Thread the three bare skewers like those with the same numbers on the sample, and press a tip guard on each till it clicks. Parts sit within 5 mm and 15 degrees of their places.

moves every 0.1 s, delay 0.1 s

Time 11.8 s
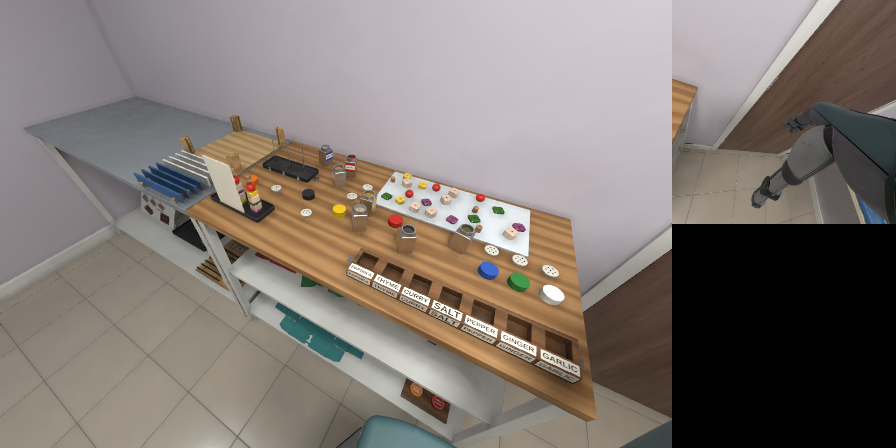C543 R685561311500600500588500547096t515488623i521606624m504606625e591550258 E528544

hold
R500497500e500497500
R500491500e500491500
R500483500e500484500
R500476500e502481501
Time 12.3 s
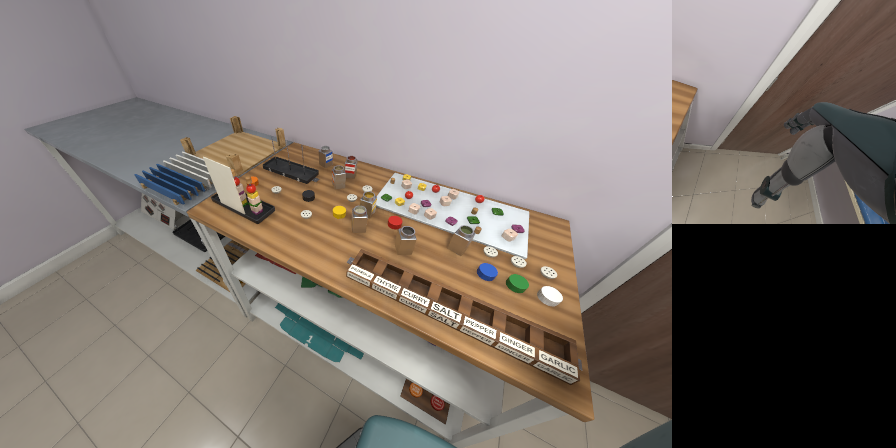C543 R685561311500600500588500547096t515488623i521606624m504606625e591551258 E528544

R500473500e504481502
R500476500e502480501
R500478500e500479500
R500479500e500479500
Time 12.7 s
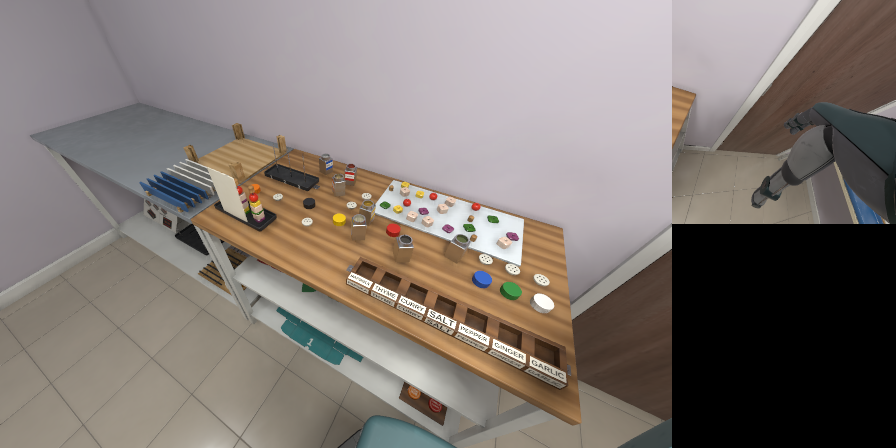C543 R685560311500600500588500547096t515488623i521606624m504606625e592552258 E528544

R500482500e498478499
R500489500e495478497
hold
hold
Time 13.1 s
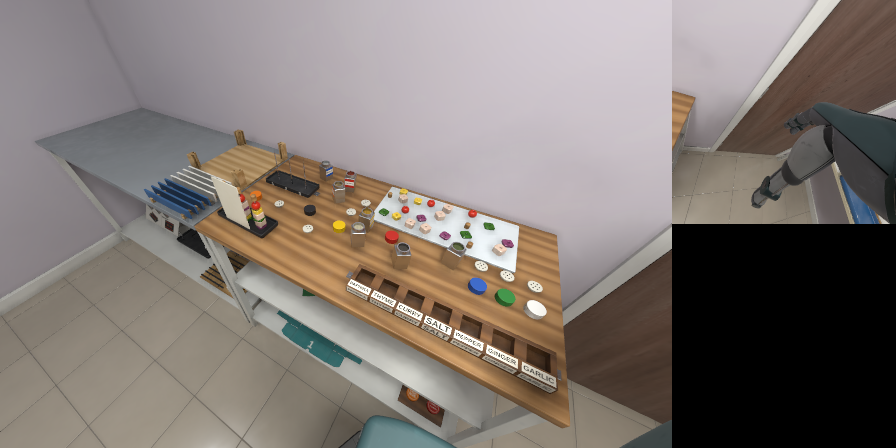C543 R685561311500600500588500547096t515488623i521606624m504606625e591550258 E528544

hold
hold
hold
B500500502
B500500506
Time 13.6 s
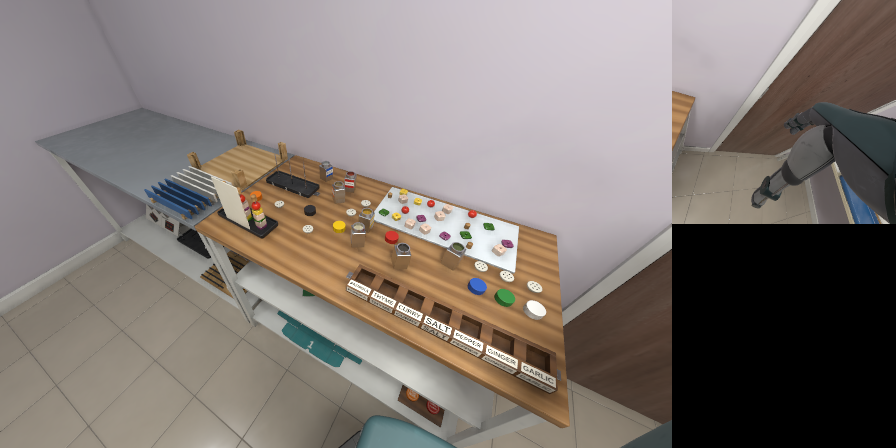C543 R685561311500600500588500547096t515488623i521606624m504606625e591550258 E528544

B500500514
B500500522
R500500501 B500500530
R500500501 B500500536
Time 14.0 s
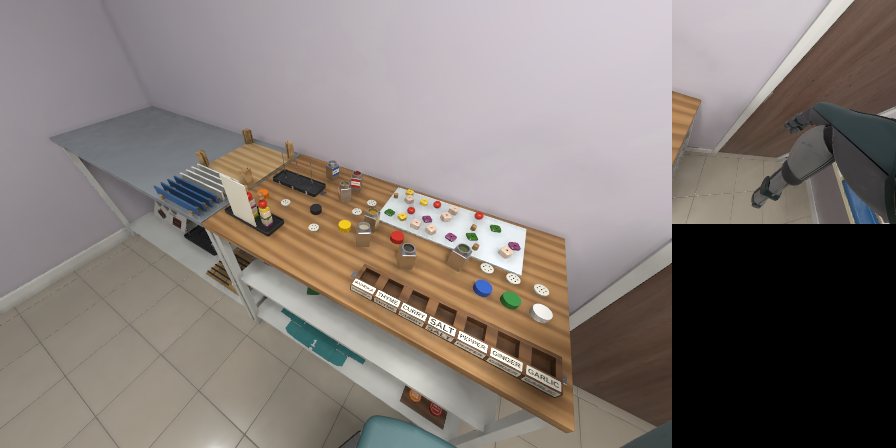C543 R685561311500600500588500547096t515488623i521606624m504606625e591550258 E528544

B500500542
R499499500 B500500548
B500500555
R499500501 B500500561
